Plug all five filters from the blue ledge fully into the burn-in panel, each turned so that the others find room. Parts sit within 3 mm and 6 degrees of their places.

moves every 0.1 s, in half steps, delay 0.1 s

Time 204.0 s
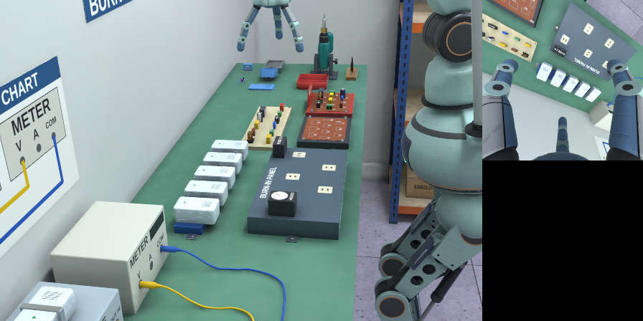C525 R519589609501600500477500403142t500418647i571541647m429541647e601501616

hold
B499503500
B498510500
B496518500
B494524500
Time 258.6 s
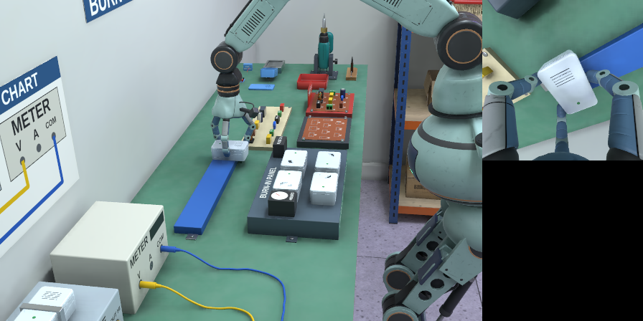C525 R489665629500600500405500468070t500459646i542524646m465518646e551542616

R504432497500508500500m511498498
R509410495500516500500
R521408491500536500500m510499498
R534426487500556498500m511500498
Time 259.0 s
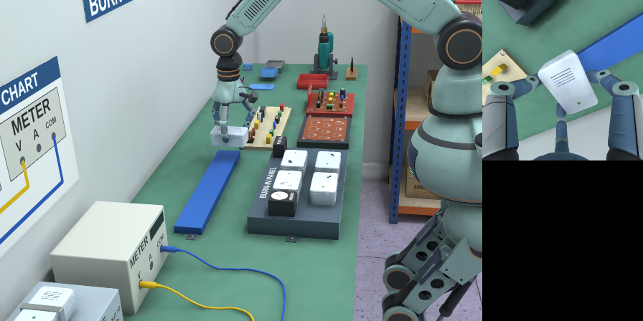C525 R490652628499600500403499474068t500460646i542524646m466517646e556533615

R544454481498572498500
R547482479498580498500
R548496481500584498500
R550500481500586498500
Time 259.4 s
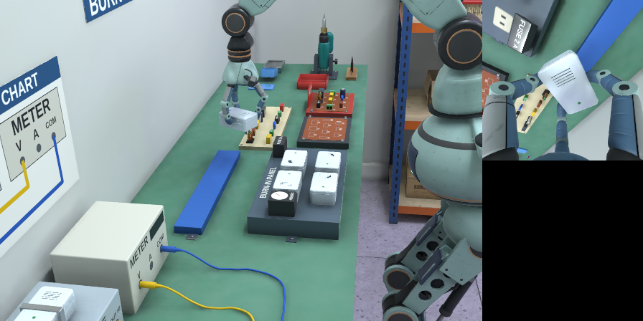C525 R499641624500600500403500525068t500460646i543524646m466517646e565523612

R549500479498586500500
R549498479498586500500m511501498
R551500478500586498500
R549500479500584498500
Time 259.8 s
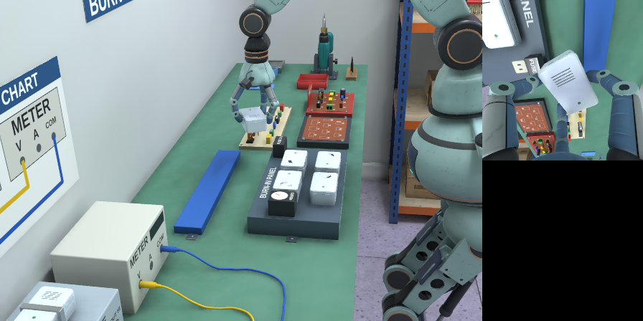C525 R508641620500600500432500574068t500460646i543524647m466517646e572517610

R549500479500586498500
R549500479498584498500t500506499m509496498
R549500479500584500500
R549498479500586498500
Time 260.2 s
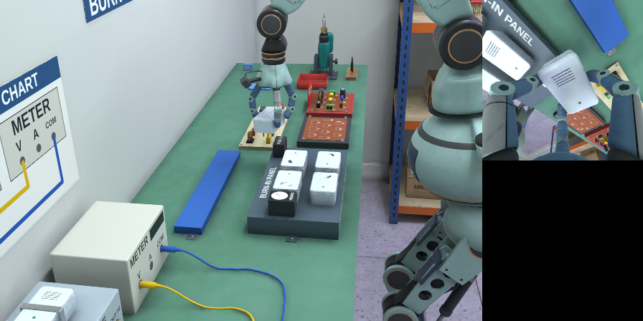C525 R521641615501600500498501600068t500461646i543524647m467518646e577513608

R549500479500586498500
R549500479500588498500
R549502479500586500500i485491498m510499498
R549506479500582500500
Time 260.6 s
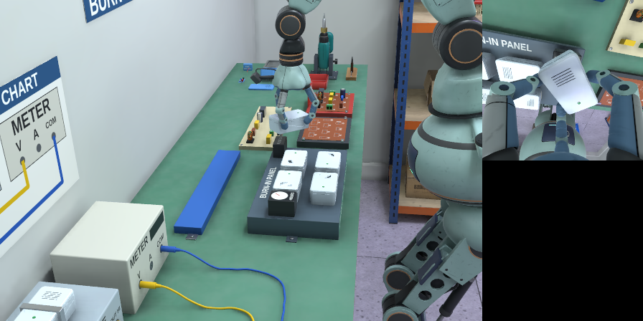C525 R530641611501600500552500585068t500461646i542525647m466516646e584509606

R542520482500570498500
R532534487500558498500
R519542493500536498500
R510542497500516500500i486490498m511500498
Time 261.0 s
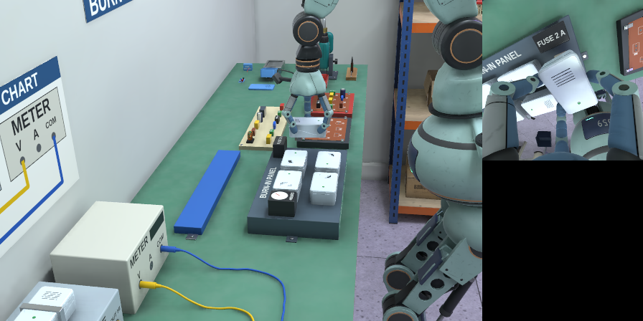C525 R541645606501600499592499538068t500461646i542524647m467516646e585508605

R502532498500506500500
R500520498
R500508500
hold
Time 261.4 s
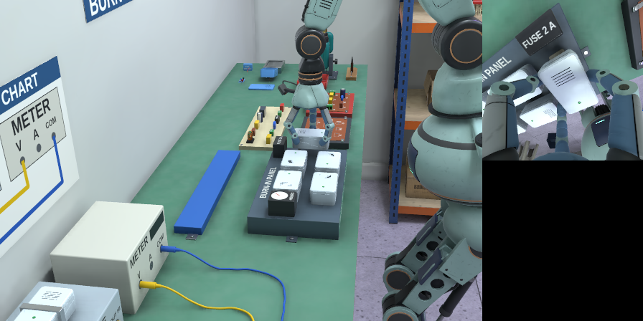C525 R542652606502600499595498531067t500461646i543524647m468517646e579511605

Ri484492498m508497498
hold
hold
R497504496504498499500
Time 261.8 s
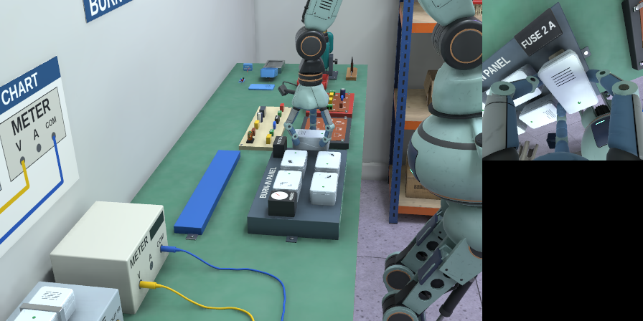C525 R542652606502600499595499531067t500461646i543524647m467516646e579511605

R495506495506498499500
R497508496m510499498
R500510498502500500500
R500510500
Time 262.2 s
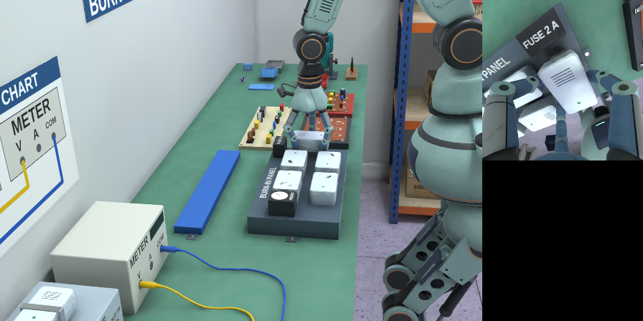C525 R541654605502600502595497532067t500461646i543524647m467516646e578512604

R500510500i486490498m510500498
R500510500
R500510500
hold
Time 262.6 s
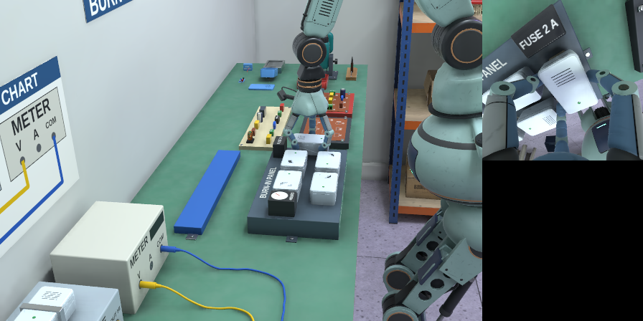C525 R542656605502600503595497532067t500461646i543524647m467516646e576514604

hold
hold
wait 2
R498502500t500502499i493495499m505500499
R498500500t500499500i500500501m501500500
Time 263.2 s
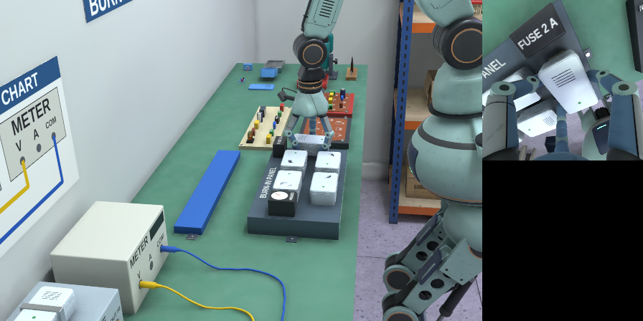C525 R542656605502600503595497532067t500462646i543524647m467516646e575514604

Rt500498500i502501500m498501500
R498496500t500496500i503502500m496502500
R498486500500500498500t500487500i508504499m487508500
R502474502t500485501i509505500m487509501
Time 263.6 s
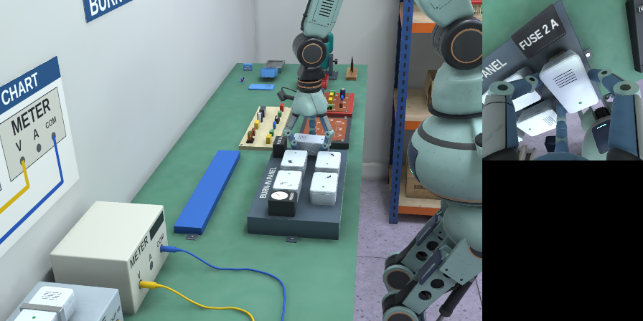C525 R541656605503600503595497532073t500459646i546526647m465517646e576514604

R510468511500500498500t500489501i504503500
R519468521t500496501i498499500m496504500
R529480532498500498500i494497500m499502500
R536498539499500496500
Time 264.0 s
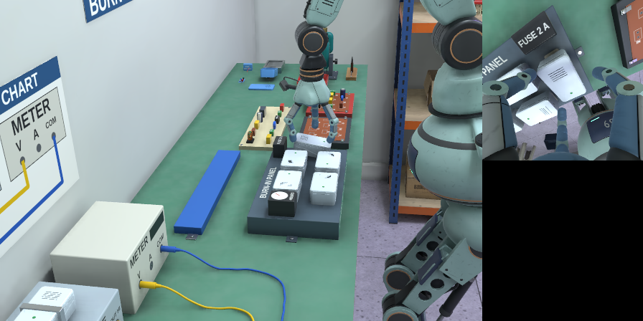C525 R544649608503600502595496532094t500446647i551529647m453526647e582510605

R527514532
R515526518
R507532507t500501500
R505534503t500503500
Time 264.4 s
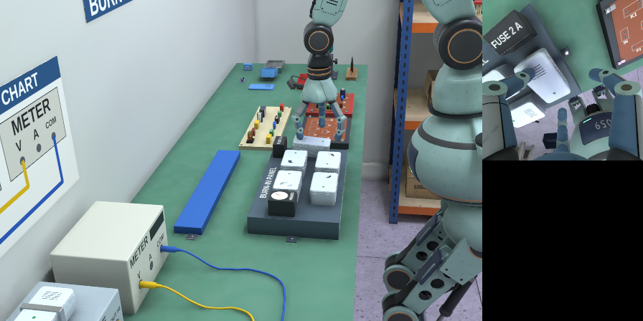C525 R549651614504600502595496532093t500444647i547527647m453526647e583509608

R504532501
R504526501501502494500t500508501
R504524501t500509501
Rt500511502
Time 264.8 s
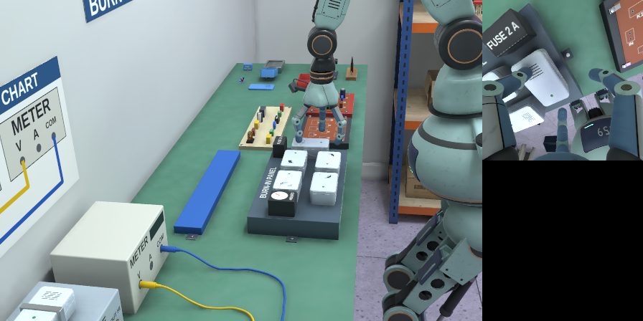C525 R549654614500600501595500532096t500440645i547527647m453526647e581510609

Rt500512502
Rt500513502
Rt500514502
Rt500514502
R504518501t500515502
R504506501t500516501
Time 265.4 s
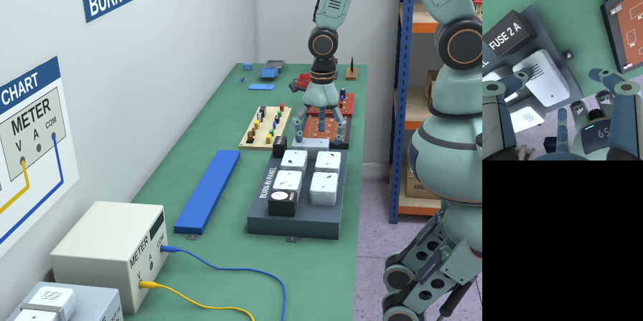C525 R549654614498600500595501532095t500442646i547527647m453526647e581510609

R506488501t500509502i506504500m494504500
R510454499t500498502i511507500m488507500
R514418496501500496500t500484500
R527400494500500502500t500484498
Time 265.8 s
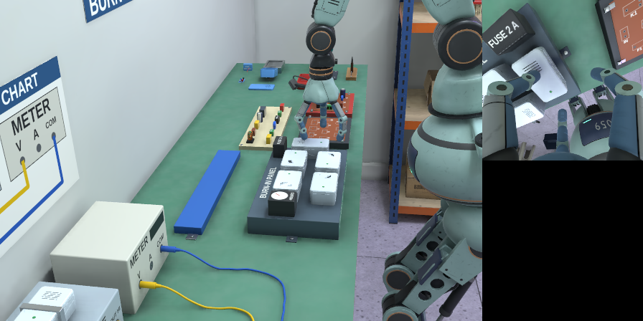C525 R550649614503600501595497531096t500450649i552530647m449529647e586508608

R537406493499500504500t500489498
R529430494498500502500
R516456496498500500500
R506482497
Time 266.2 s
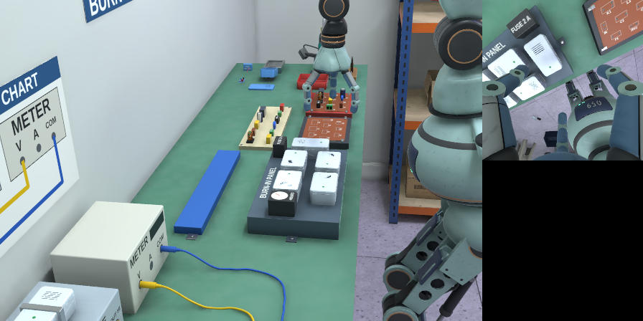C525 R556630613500600500595500532117t500434647i558534647m442533647e610499604

hold
R500500500
hold
hold
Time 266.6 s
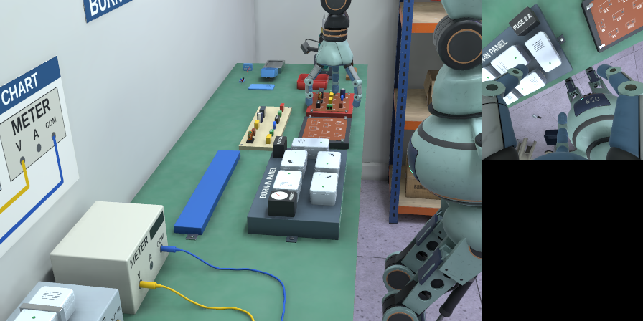C525 R557627612500600500595500532118t500433647i558534647m442533647e613498603

hold
hold
hold
hold
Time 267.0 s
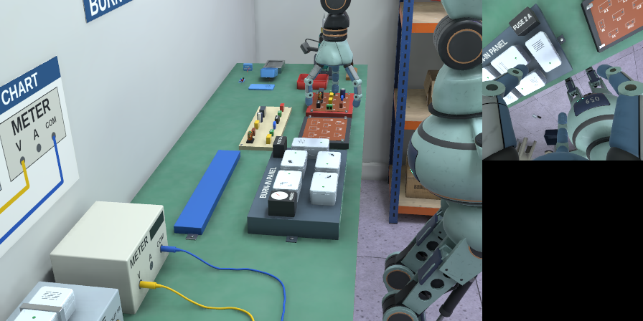C525 R557627612500600500595500532118t500433647i558534647m442533647e613498603

hold
hold
hold
hold
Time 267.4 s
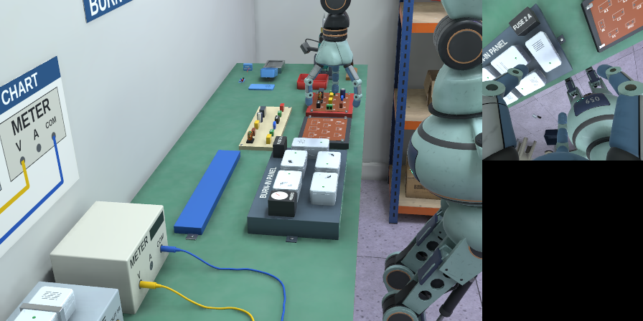C525 R557627612500600500595500532118t500433647i558534647m442533647e613498603

done
